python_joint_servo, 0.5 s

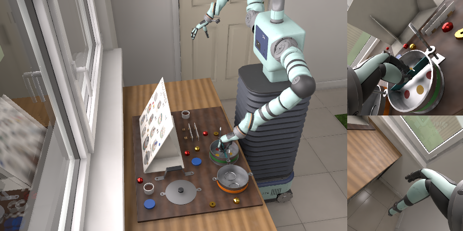R joints 17 138 -44 136 71 -13 63, 333 -417 1059, 0 0 -100, 100 0 0, 81, tips 13 -10 103, 18 89 104, 3 90 105. L joints 42 94 -86 112 2 -27 113, 388 439 851, 9 0 -100, -100 0 -9, 0, tips 13 -34 104, 20 -45 105, 5 -45 105. Torso joints 303. Base. Camera 742 1561 1954, -8 -79 -61, -99 14 -4
right.servo_j([0.298, 2.414, -0.762, 2.367, 1.242, -0.225, 1.096])
right.gripper.move(0.081)
right.move_thumb(0.013, -0.010, 0.103)
right.move_index(0.018, 0.089, 0.104)
right.move_middle(0.003, 0.090, 0.105)
left.servo_j([0.725, 1.645, -1.504, 1.955, 0.026, -0.466, 1.967])
left.gripper.move(0.000)
left.move_thumb(0.013, -0.034, 0.104)
left.move_index(0.020, -0.045, 0.105)
left.move_middle(0.005, -0.045, 0.105)
torso.move(0.303)
base.move(0.000, 0.000, 0.000)

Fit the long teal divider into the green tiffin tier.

left.servo_j([0.700, 1.624, -1.492, 1.937, -0.002, -0.471, 1.989])
left.gripper.move(0.002)
left.move_thumb(0.013, -0.032, 0.104)
left.move_index(0.020, -0.047, 0.106)
left.move_middle(0.005, -0.048, 0.105)
